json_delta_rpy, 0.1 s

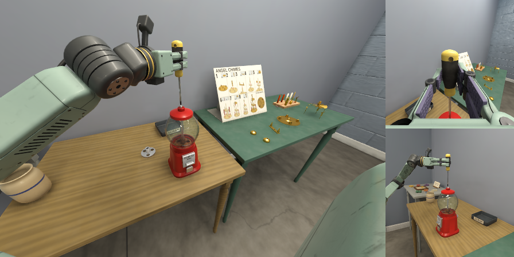R 633 -258 480, 54 -84 -2, -84 -54 -1, 30. Base. Camera 230 -49 521, 70 -46 -55, -55 -83 0

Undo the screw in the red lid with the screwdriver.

{"arm": {"position": {"x": 0.5, "y": 0.6, "z": 0.5}, "rotation": {"roll": 0.0, "pitch": 0.1, "yaw": -4.0}, "grip": 0.15}}
